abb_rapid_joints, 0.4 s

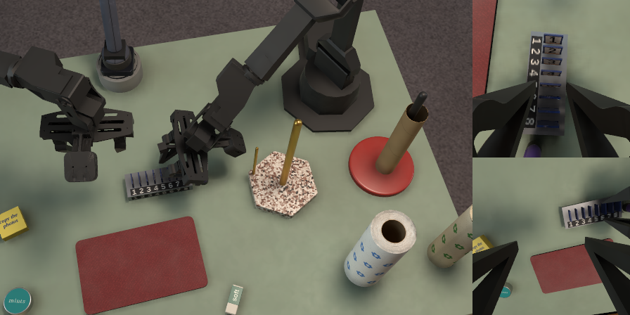R joints 64 36 44 1 100 63, 286 -4 184, -1 0 -100, -1 100 0, 66. L joints 53 5 123 31 29 129, 268 110 63, 7 -50 -86, -98 -18 3, 30. Camera 777 196 1149, -44 5 -90, 4 100 3
T_ROB_R: MoveAbsJ [63.8,35.7,44.4,0.7,100.2,63.1], vmax, fine, tool0;
T_ROB_R: g_MoveTo 66.0;
T_ROB_L: MoveAbsJ [52.9,4.9,122.8,31.3,28.8,129.0], vmax, fine, tool0;
T_ROB_L: g_MoveTo 30.4;

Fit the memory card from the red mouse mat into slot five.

T_ROB_L: MoveAbsJ [52.4,-2.6,118.5,24.8,39.7,136.2], vmax, fine, tool0;
T_ROB_L: g_MoveTo 55.4;
